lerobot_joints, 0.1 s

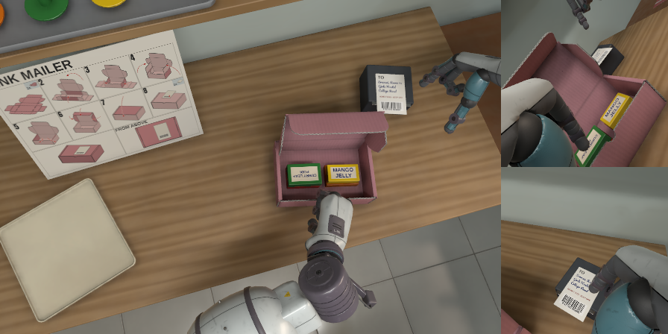R joints 114 53 -69 82 87 -74 45, 864 -305 204, -20 45 -87, 95 -11 -28, 79, tips 21 -10 153, 21 126 154, 8 55 93. L joints 104 43 -74 123 40 -71 40, 715 22 129, 31 8 -95, -77 61 -21, 13, tips 21 -33 154, 23 -80 155, 9 -54 93. Torso joints 383. Camera 619 225 1007, 26 -10 -96, -29 -96 2
{"right_j1.pos": 113.8, "right_j2.pos": 53.0, "right_j3.pos": -69.3, "right_j4.pos": 81.9, "right_j5.pos": 87.4, "right_j6.pos": -74.1, "right_j7.pos": 45.3, "right_grip.pos": 67, "right_thumb_x.pos": 21.1, "right_thumb_y.pos": -9.6, "right_thumb_z.pos": 152.7, "right_index_x.pos": 21.2, "right_index_y.pos": 125.8, "right_index_z.pos": 153.7, "right_middle_x.pos": 8.2, "right_middle_y.pos": 54.6, "right_middle_z.pos": 92.6, "left_j1.pos": 104.4, "left_j2.pos": 42.8, "left_j3.pos": -74.1, "left_j4.pos": 123.3, "left_j5.pos": 40.1, "left_j6.pos": -70.9, "left_j7.pos": 39.6, "left_grip.pos": 11, "left_thumb_x.pos": 21.1, "left_thumb_y.pos": -33.1, "left_thumb_z.pos": 153.6, "left_index_x.pos": 23.1, "left_index_y.pos": -79.7, "left_index_z.pos": 155.1, "left_middle_x.pos": 9.0, "left_middle_y.pos": -54.1, "left_middle_z.pos": 92.9, "t1.pos": 383.3}

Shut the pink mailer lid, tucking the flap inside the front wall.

{"right_j1.pos": 115.5, "right_j2.pos": 44.6, "right_j3.pos": -70.2, "right_j4.pos": 69.9, "right_j5.pos": 86.1, "right_j6.pos": -76.8, "right_j7.pos": 50.1, "right_grip.pos": 67, "right_thumb_x.pos": 21.1, "right_thumb_y.pos": -9.8, "right_thumb_z.pos": 152.7, "right_index_x.pos": 21.2, "right_index_y.pos": 126.0, "right_index_z.pos": 153.6, "right_middle_x.pos": 8.1, "right_middle_y.pos": 54.6, "right_middle_z.pos": 92.5, "left_j1.pos": 103.3, "left_j2.pos": 45.9, "left_j3.pos": -76.7, "left_j4.pos": 127.4, "left_j5.pos": 34.9, "left_j6.pos": -62.6, "left_j7.pos": 30.1, "left_grip.pos": 3, "left_thumb_x.pos": 21.5, "left_thumb_y.pos": -40.1, "left_thumb_z.pos": 153.5, "left_index_x.pos": 23.6, "left_index_y.pos": -74.9, "left_index_z.pos": 155.0, "left_middle_x.pos": 9.0, "left_middle_y.pos": -54.1, "left_middle_z.pos": 92.2, "t1.pos": 383.4}
